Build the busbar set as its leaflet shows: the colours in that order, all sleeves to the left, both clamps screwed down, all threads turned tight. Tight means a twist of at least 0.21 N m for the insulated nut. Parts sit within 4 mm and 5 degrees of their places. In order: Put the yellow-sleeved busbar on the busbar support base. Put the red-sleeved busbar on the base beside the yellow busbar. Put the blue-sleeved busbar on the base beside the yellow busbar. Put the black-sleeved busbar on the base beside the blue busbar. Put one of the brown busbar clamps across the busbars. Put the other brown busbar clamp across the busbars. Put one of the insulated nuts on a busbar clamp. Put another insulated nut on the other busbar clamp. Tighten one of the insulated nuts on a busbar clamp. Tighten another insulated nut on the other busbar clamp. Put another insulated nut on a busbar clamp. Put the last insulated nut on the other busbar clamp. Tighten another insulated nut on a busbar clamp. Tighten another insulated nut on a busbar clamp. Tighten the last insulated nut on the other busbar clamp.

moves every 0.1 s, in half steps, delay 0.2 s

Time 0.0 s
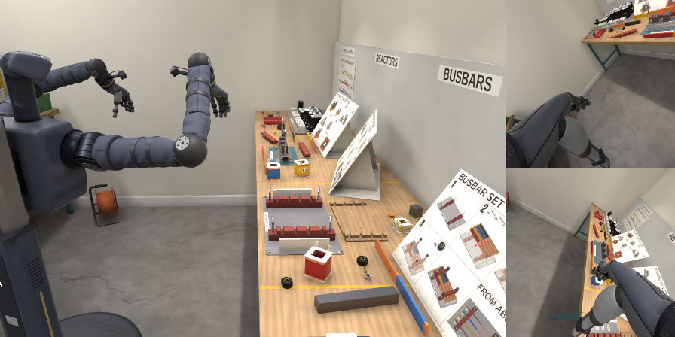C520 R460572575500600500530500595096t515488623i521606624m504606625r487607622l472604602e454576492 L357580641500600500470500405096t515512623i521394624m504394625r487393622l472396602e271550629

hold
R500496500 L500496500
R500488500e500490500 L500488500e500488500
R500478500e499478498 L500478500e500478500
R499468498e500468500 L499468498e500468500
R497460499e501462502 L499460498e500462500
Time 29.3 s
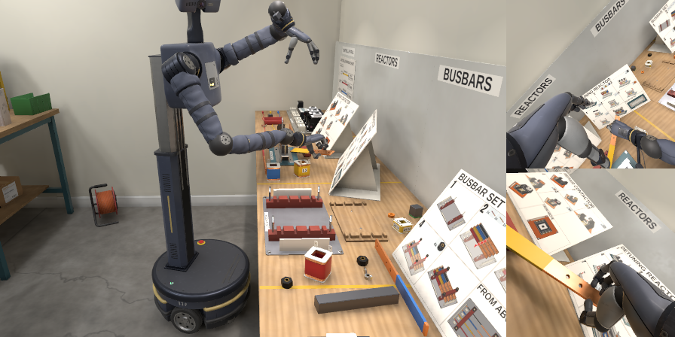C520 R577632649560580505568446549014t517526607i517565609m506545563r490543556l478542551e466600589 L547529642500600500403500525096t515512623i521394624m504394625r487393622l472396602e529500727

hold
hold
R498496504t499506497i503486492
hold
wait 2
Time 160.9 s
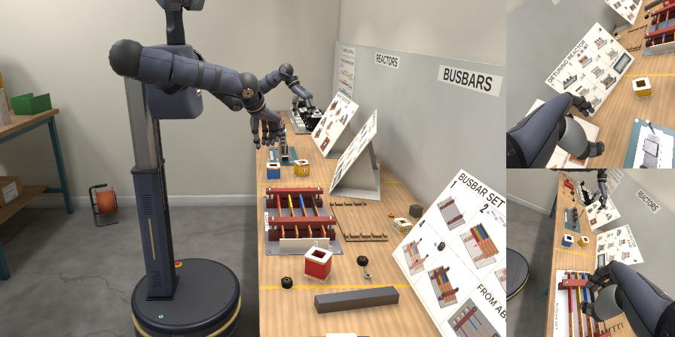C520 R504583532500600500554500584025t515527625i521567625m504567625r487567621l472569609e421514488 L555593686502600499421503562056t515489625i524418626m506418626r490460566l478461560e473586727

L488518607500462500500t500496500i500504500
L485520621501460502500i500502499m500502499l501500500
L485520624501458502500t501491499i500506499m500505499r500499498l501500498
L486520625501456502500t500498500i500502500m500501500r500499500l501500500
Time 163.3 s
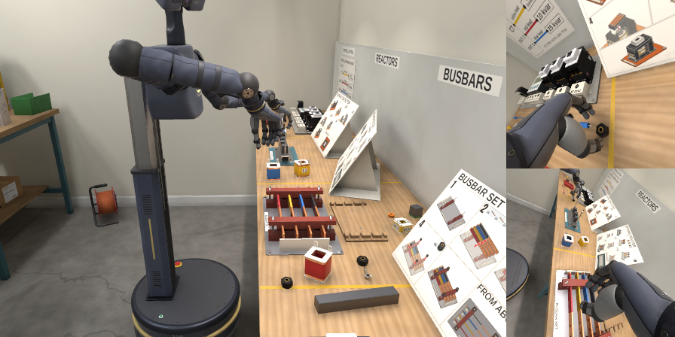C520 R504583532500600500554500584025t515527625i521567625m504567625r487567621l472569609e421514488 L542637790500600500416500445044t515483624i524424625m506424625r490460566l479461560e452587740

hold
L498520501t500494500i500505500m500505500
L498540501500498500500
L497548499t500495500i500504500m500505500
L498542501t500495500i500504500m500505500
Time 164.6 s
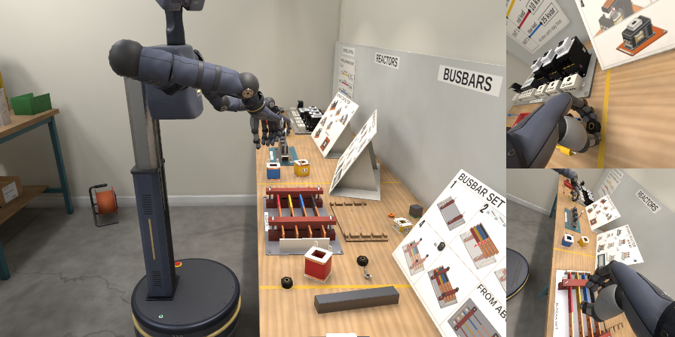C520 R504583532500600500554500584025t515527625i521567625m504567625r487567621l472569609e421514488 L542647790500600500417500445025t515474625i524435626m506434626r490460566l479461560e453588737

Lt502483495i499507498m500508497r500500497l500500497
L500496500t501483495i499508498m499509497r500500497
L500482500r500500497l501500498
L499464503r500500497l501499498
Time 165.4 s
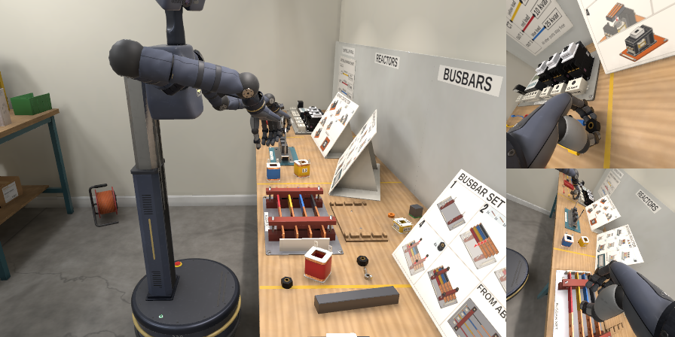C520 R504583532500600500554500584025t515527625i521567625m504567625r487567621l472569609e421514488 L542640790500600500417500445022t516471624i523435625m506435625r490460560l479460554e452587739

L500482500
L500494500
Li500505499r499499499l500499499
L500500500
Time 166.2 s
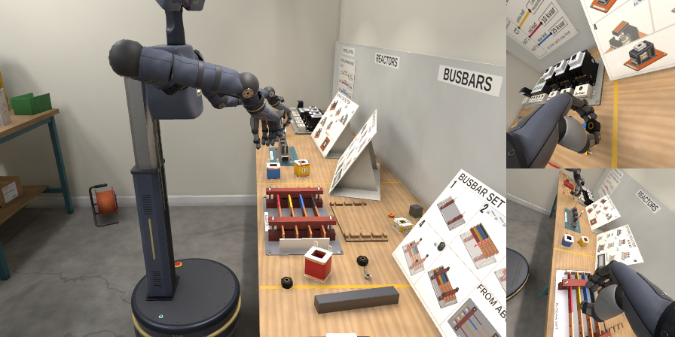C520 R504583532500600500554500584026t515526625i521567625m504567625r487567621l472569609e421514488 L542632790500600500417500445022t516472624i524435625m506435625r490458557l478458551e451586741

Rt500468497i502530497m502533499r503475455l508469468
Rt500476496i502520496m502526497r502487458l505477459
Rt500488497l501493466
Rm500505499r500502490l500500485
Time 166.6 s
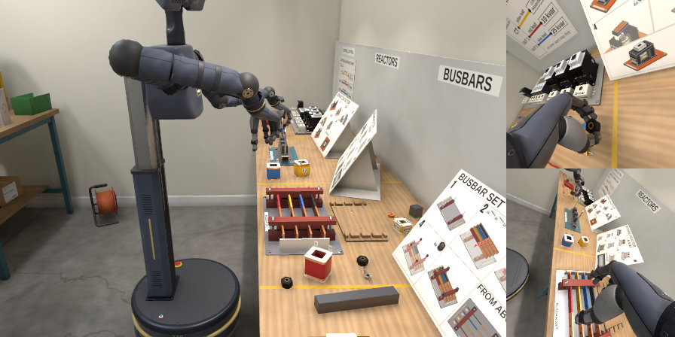C520 R504583532500600500554500584080t515500626i523597627m505592628r489541594l478546595e421514488 L542632790500600500417500445022t516472624i524435625m506435625r490457556l478458551e451586741

Rl500502495
Rr500500498l500500498
Rr500500499l500500498
Rr500500499
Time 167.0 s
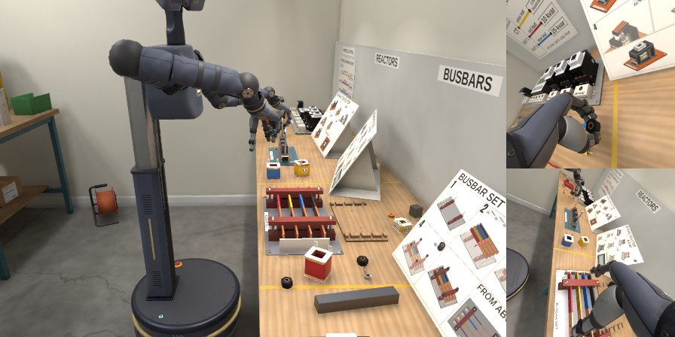C520 R504583532500600500554500584096t515488623i524606624m506606625r490540567l479539561e421514488 L542632790500600500417500445022t516472624i524435625m506435625r490457556l478458551e451586741

Rl500500499
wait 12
R508506476500510500500t500513501i500492501m500492500
R516512446500522500500t500517501i500488501m500488500
R526516417500534500500t500515501i500487500m500488500
R534520397500542500500t500512500i500489500m500488500
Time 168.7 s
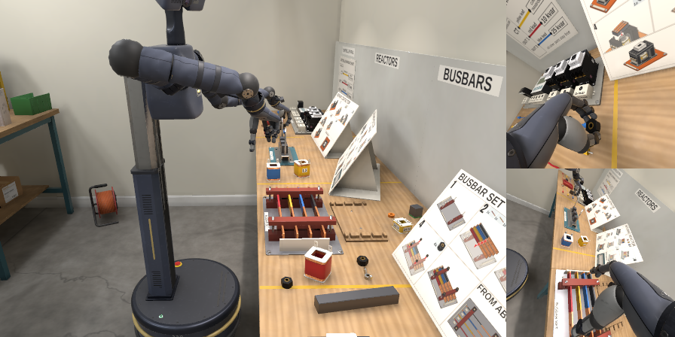C520 R505584529500600500558500581090t515495624i524600626m506601625r490540566l479539560e420513489 L542632790500600500417500445022t516472624i524435625m506435625r490457556l478458551e451586741

R538524385500546500500t500507500i500490500m500488500 Li498506498
R540526381500550500500i500495500m500495500
R539526379500552500500t500501500i500501500
R536528379497554499500t500507500i500498500m500498500r500500499l500500499
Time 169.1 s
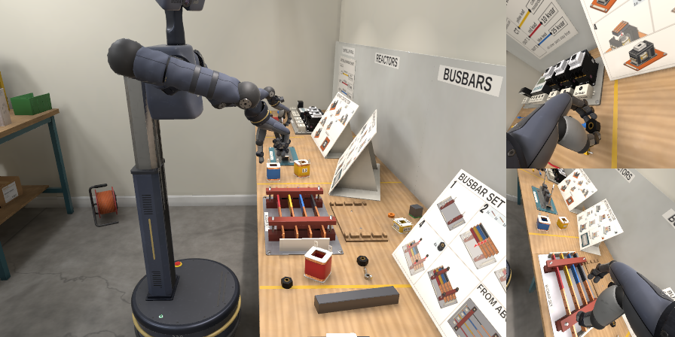C520 R513588506500600500581500559061t515510624i524585625m506585625r490540566l479539560e421515488 L542632790500600500417500445022t516472624i523435625m506435625r490457556l478458551e451586741

R533530377497558499500t500501500r499500500l501500500e525514495
R526532378499562498500t500506500i500495500m500496500r500500499l500500499e524514496
R519534386499568498500t500497500i500499500m500499500r500500501l500500501e525510498
R512534396500570500500e523510499
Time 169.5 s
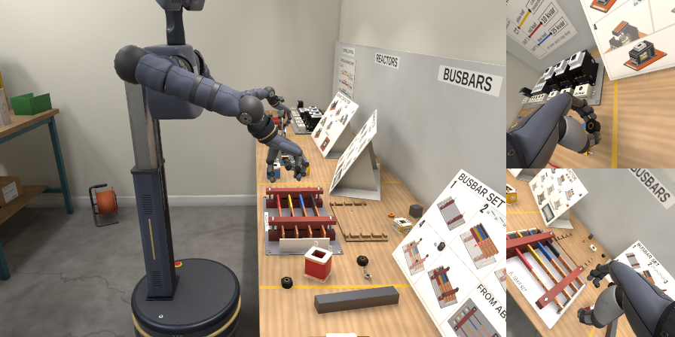C520 R521595479500600500598500520055t515513624i524583625m506583625r490540566l479539559e426519487 L542632790500600500417500445022t515472624i523435625m506435625r490457556l478458551e451586741

R500534411500570500500
R492536423497570499500
R484542434497568499500l500500499
R482550442499566498500r500500499
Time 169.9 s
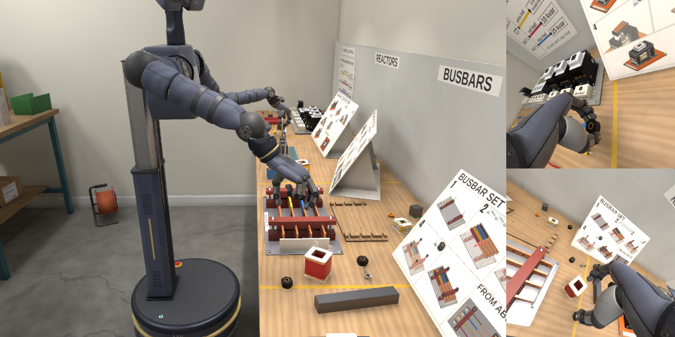C520 R522603457499600501594501467056t515511624i524582625m506583625r490540567l478539560e431520487 L542632790500600500417500445022t515472624i523435625m506435625r490457556l478458551e451586741

R486568451499556498500
R489586462497542499500
R493592478498524501500
R498588494500510500500
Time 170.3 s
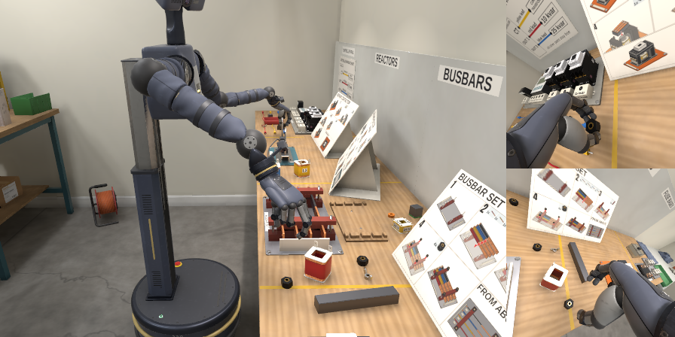C520 R519616445500600500571500430057t515511624i524582625m506583625r490540566l478539559e434534486 L542632790500600500417500445022t515472624i523435625m506435625r490457556l478458551e451586741

R501572502
R501556502 Lt499488497
R501532502
hold
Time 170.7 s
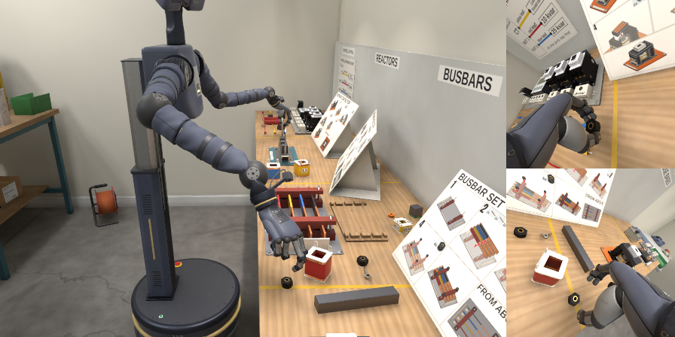C520 R518633443500600501565501424057t515511624i524582625m506583625r490540566l478539559e434551488 L542632790500600500417500445022t515472624i523435625m506435625r490457556l478458551e451586741

R500502500
hold
hold
hold
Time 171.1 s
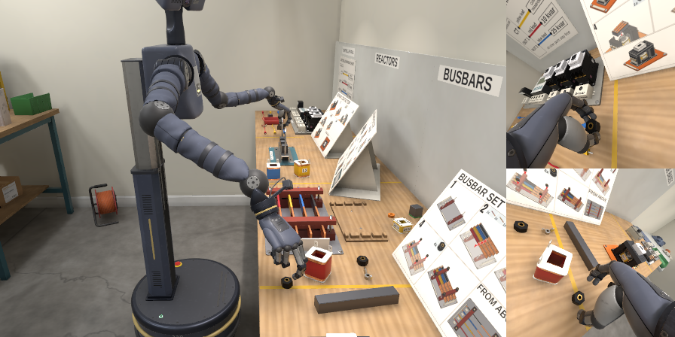C520 R518636443500600500565500424057t515511624i524582625m506583625r490540566l478539559e435553488 L542632790500600500417500445022t515472624i523435625m506435625r490457556l478458551e451586741

hold
hold
R500498500
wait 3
R502522499t500505500i500495500m500495500 L500474500
R502542499 L498448497500502500500
R502550499500498500500t500505500i500495500m500495500 L490426482500510500500
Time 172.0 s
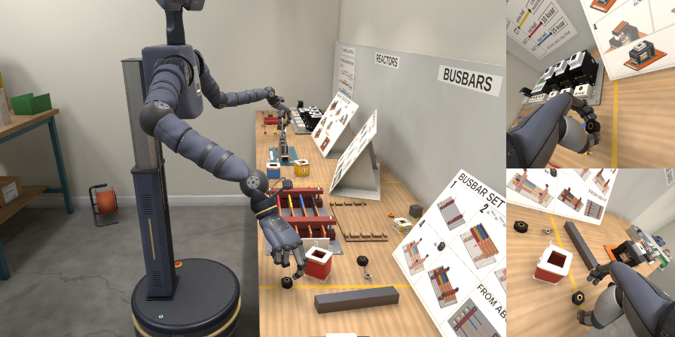C520 R518636443500600500565500424056t515511624i524582625m506583625r490540566l478539559e435554489 L542631790500600499417500445022t514472624i523435625m506435625r490457556l478458551e451585741

R501544497t500504500i500495500m500495500 L480418463500522500500
R499526498t500504500i500495500m500495500 L466426439500540500500t501488497m500507498
Rt500504500i500495500m500495500 L452442414500554500500t501486496i499507498m500508497
Rt500504500i500495500m500495500 L446450402500562500500t501484496
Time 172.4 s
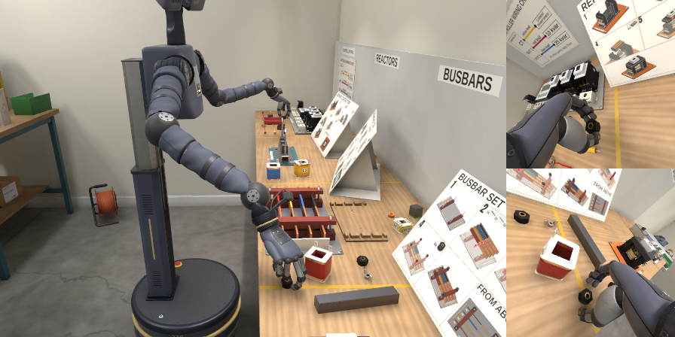C520 R518647443500600500566501425043t515517624i524575626m506575625r490540566l478539559e437562491 L539615785500600500411500455022t514472624i523435625m506435626r490457556l478458551e443583746

Rt500504500i500495500m500495500 L444452400498564501500i499508498m500509497
Rt500504500i500495500m500495500 L446452399498564501500
R500502500t500504500i500495500m500495500 L446454399498564501500
Rt500504500i500494500m500495500 L445454397498564501500
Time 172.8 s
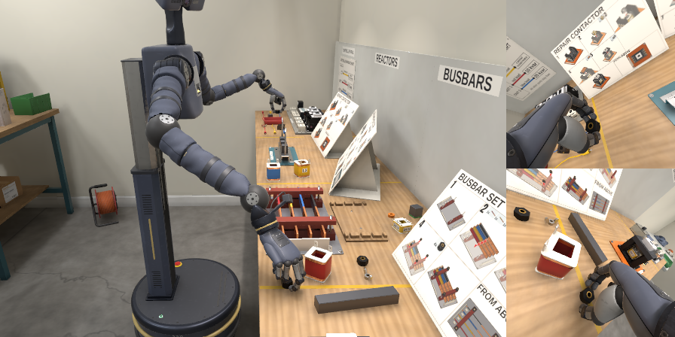C520 R518646443500600500566500425033t515521624i524569626m506570625r490540566l478539559e437562491 L529605766500600501400500494021t515472624i523435625m506435626r490457556l478458551e432582748

Rt500504500i500494500m500495500 L445454397497564502500
Rt500499500i500497500m500495500 L446454399497564502500
Rt500504499m500499499 L446454402498564501500
Rt501511497i499496498m500498498r500501498l501501499 L449458407498560501500
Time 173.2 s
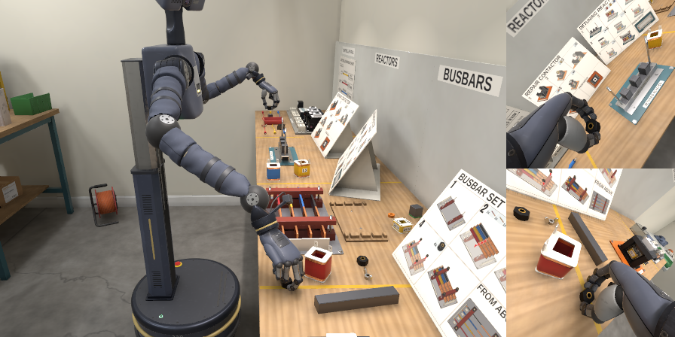C520 R518647443500600500566500425024t515525625i524564626m506564626r490540566l478539559e437562491 L517595744500600501409500541021t515472625i523435625m506436626r490457556l478458551e425580749

Rt501517496i499493498m500495498r500500497l501501497 L456462417498554501500
Rt501517496i499492497m500493497r500500497 L466470436498540501500
R500494500r500500497l501500498 L476480458498526501500
R500472500i498491497m500492497r500500497l500500498 L488490479498514501500t501486496i499506498m500507497
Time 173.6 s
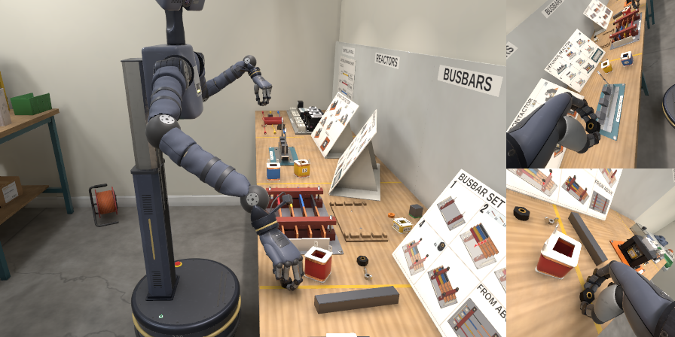C520 R518647443500600500566500425022t515526624i524563626m506564625r490540564l479540557e437562491 L505585722500600502438499578021t515472625i523435625m506436626r490457556l478458551e427577751

R500444500r500500497l500500498 L496496493498506501500t501488497
R498418501r500500497l500500498 Li500505499m500506497
R499402503 L500500500497500499500
R502394506500496500500t502516496r500501497l500501498 Lm500506498
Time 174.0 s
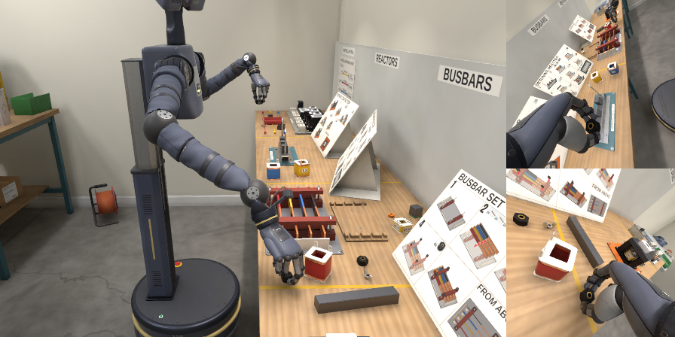C520 R518638443500600500566500425022t515526624i524563625m506563625r490540560l479540555e434552488 L503583717500600501446499584022t515472625i523435625m506436625r490457556l478458551e427576752

R503396515500488500500
R507416539500466500500e500384500
R510442561501444502500r499501499l500501499e502408506
R510470568501436502500e496450505
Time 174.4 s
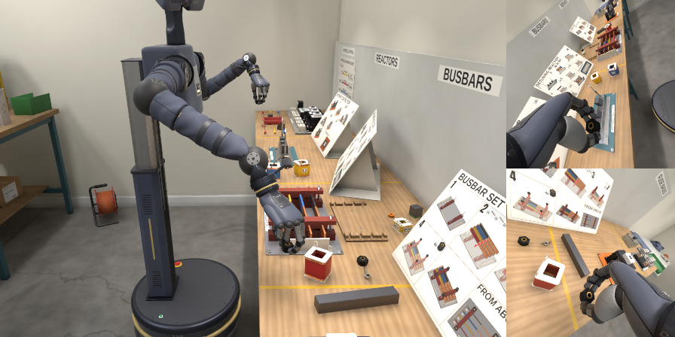C520 R519616445500600499572499430022t515526624i524563625m506563625r490541557l478541552e434528486 L503583717500600500446500584022t515472625i524435625m506435625r490457556l478458551e427577751

R510490568500436500500e486492500
R513500569500434500500r500502499l500500499
R514502570503434501500
R514502575503432501500
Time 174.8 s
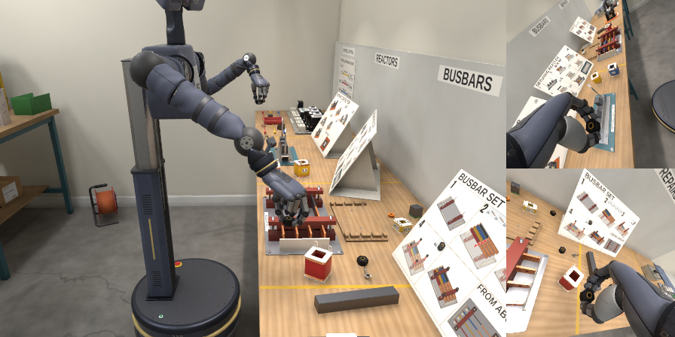C520 R521610460500600499596500471022t515526624i524563625m506563625r490542556l478542552e431523486 L503583717500600500445500584022t515472625i524435625m506435626r490457556l478458551e427577751

R514500578500430500500
R512500581500428500500
R507500582500428500500
R505500583500430500500
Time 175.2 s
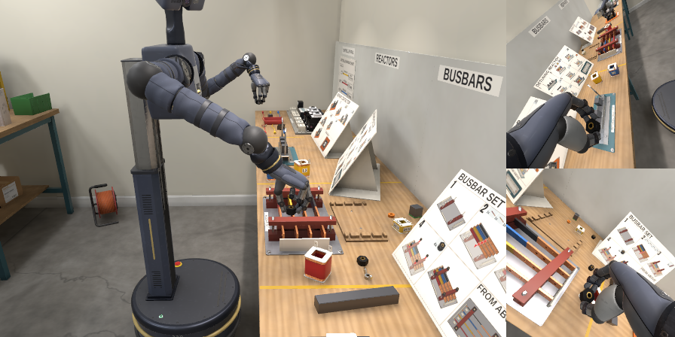C520 R524610477500600499597501522022t515526624i524563625m506563625r490543556l478542551e432530486 L503583717500600500445500584022t515472625i524435625m506435626r490457556l478458551e427577751

R502502588500430500500
R497502592500430500500
R494500595501432502500
R489500602501432502500
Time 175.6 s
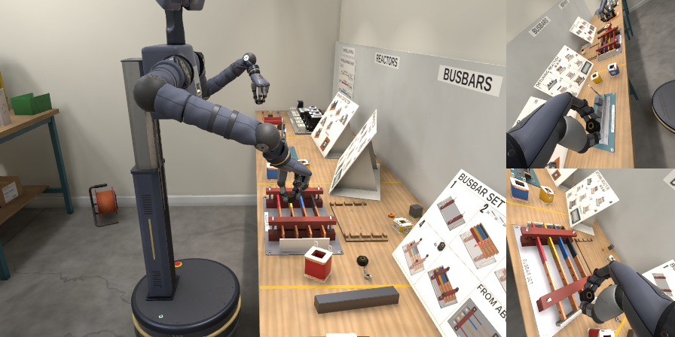C520 R524610496500600499572501570022t515526624i524563625m506563625r490543556l478542551e436539486 L503583717500600500445500584022t515472625i524435625m506435626r490457556l478458551e427577751

R486500604500430500500
R482500609500430500500
R476500615501432502500
R472500620501432502500 Lt502488497i498506498
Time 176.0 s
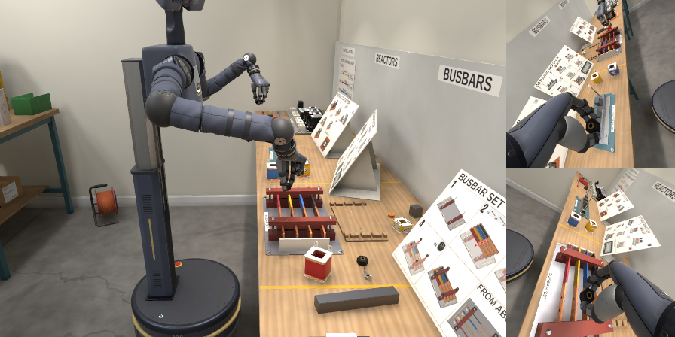C520 R522610516500600499533501595022t515526624i524563625m506563625r490543556l478542551e441547488 L503583717500600500445500584022t515472625i524435625m506435626r490457556l478458551e427577751

R470502624501432502500
R467502623501432502500
R467500623500432500500e572544543
R467500626500432500500e581538552
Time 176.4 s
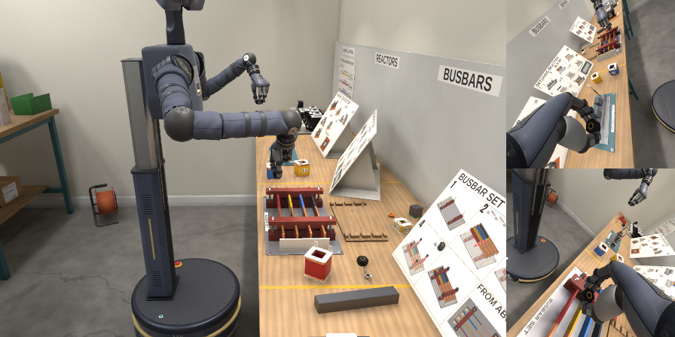C520 R516611542500600499480501598022t515526624i524563625m506563625r490543556l478542551e451558493 L503583717500600500445500584022t516472625i523435625m506436625r490457556l478458551e427577751

R469500625501430502500e585540566
R468500621499434503500
R470502612500438500500
R476508586500452500500 Lt500488497
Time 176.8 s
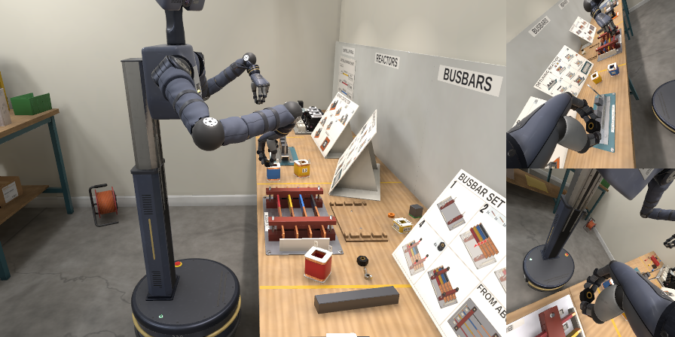C520 R508611573500600500428501569022t515526624i524563625m506563625r490543556l478542551e473570509 L503583717500600500445500584022t516472625i523435625m506436625r490457556l478458551e427576751

R485514553501470502500e537512545
R492512527501486502500e522496519
R497506509e511488502 L499498498
Re505490497
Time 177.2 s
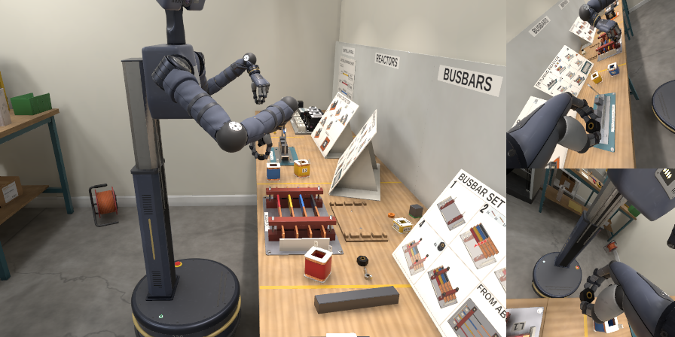C520 R504613589500600499411501545022t515526624i524563625m506563625r490543556l478542551e482574520 L503583718500600500445500584022t516472625i523435625m506436625r490457556l478458551e427577751

hold
hold
Lt499488497i500506499
R500500500500498500500
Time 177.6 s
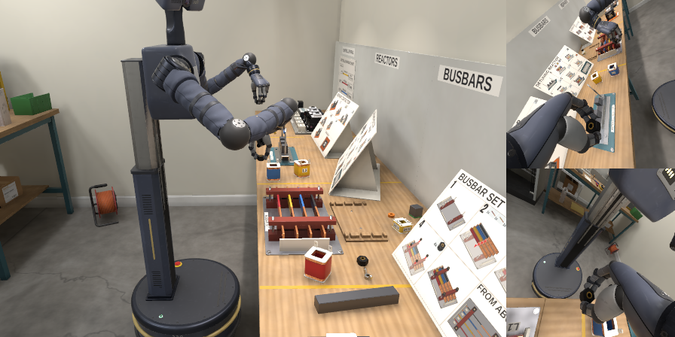C520 R503613590500600499410500543022t515526624i524563625m506563625r490543556l478542551e483572520 L503583717500600500445500584022t516472625i523435625m506436625r490457556l478458551e427577751

B500500498
B500500493
B500500485
B500500476
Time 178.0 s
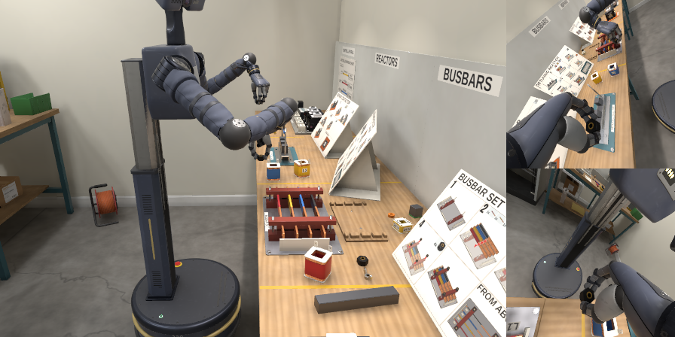C520 R503613590500600499410500543022t515526624i524563625m506563625r490543556l478542551e483572519 L503583717500600500446500584022t515472625i524435625m506436625r490457556l478458551e428577751

L501500497 B500500469
R499500496 B500500463
L501498497 B500500457
B500500451
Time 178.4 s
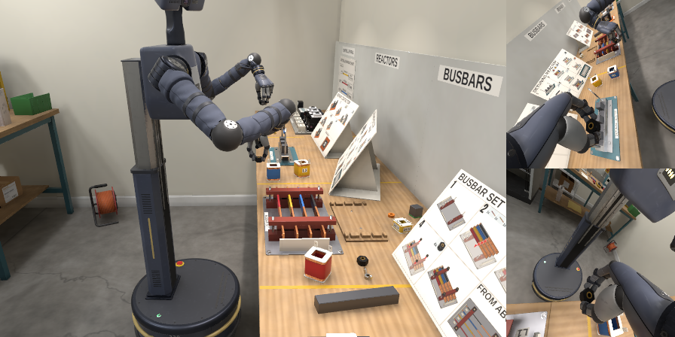C520 R501613584500600499412500548022t515526624i524563625m506563625r490543556l478542551e476572515 L509583711500600500451500587022t515472625i524435625m506436625r490457556l478458551e436577750

B500500446
Rt502516496i499492498 B500500440
R499500498500502500500 L501500497 B500500435
B500500431
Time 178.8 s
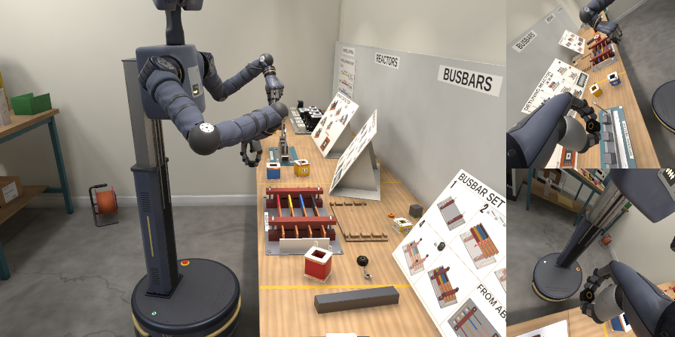C520 R494613571500600499421500561022t515526624i524563625m506563625r490543556l478542551e459572507 L521583696500600500465500594022t515472625i524435625m506436625r490457556l478458551e454577745

B500500428
B500500424
B500500421
B500500420
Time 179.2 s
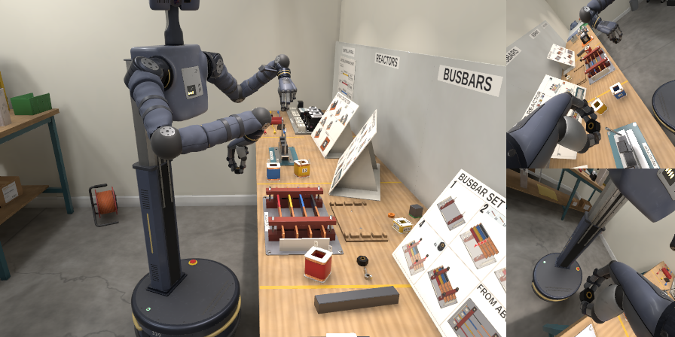C520 R479613553500600499438500578022t516526624i524563626m506563625r490543556l478542551e426572498 L535583667500600500488500599022t515472625i524435625m506436625r490457556l478458551e485577729

B500500419
B500500417
B500500417
B500500418
